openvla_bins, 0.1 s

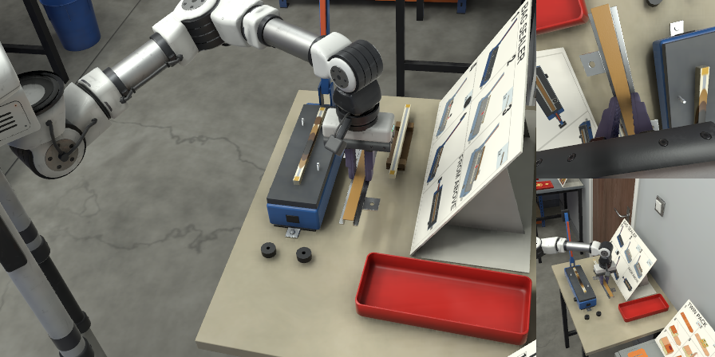R 162 -12 1199, 13 71 69, -95 -11 29, 18. Base. Camera 941, -14 -71 -69

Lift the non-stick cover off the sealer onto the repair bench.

130 139 139 128 128 128 21 128 128 128
